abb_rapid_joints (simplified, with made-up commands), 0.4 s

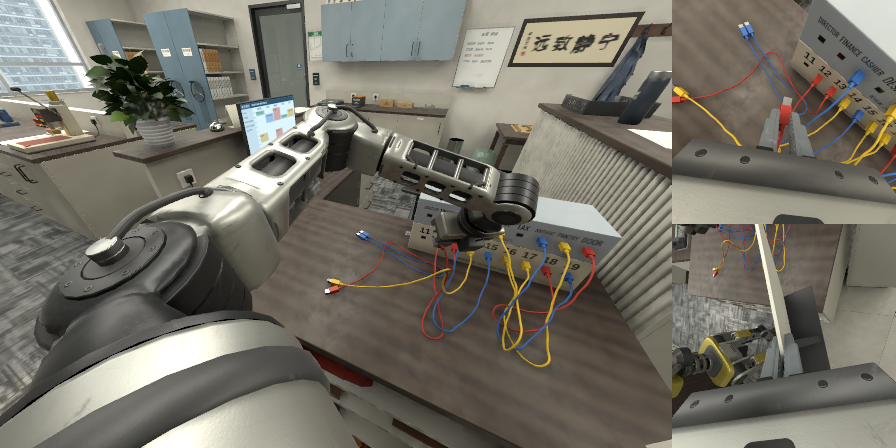R joints 131 65 -121 81 -42 88 -35, 453 -324 328, 4 58 -81, 77 -54 -34, 4. L joints 101 37 -109 96 67 -92 118, 526 262 169, 29 47 -83, 86 -52 0, 14. Torso joints 463. Base. Head 55 35. Camera 91 72 503, 47 67 -57, 82 -57 0
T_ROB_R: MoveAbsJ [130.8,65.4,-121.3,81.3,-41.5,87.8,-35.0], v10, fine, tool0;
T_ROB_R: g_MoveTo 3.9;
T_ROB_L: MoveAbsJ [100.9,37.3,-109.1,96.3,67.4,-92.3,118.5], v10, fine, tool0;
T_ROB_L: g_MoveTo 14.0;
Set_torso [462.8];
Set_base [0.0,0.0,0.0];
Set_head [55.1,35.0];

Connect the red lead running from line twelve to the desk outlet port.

T_ROB_R: MoveAbsJ [130.6,65.3,-121.3,80.8,-41.1,88.3,-35.0], v10, fine, tool0;
T_ROB_R: g_MoveTo 0.0;
T_ROB_L: MoveAbsJ [101.3,31.5,-107.9,91.0,64.7,-80.0,96.7], v300, fine, tool0;
T_ROB_L: g_MoveTo 0.0;
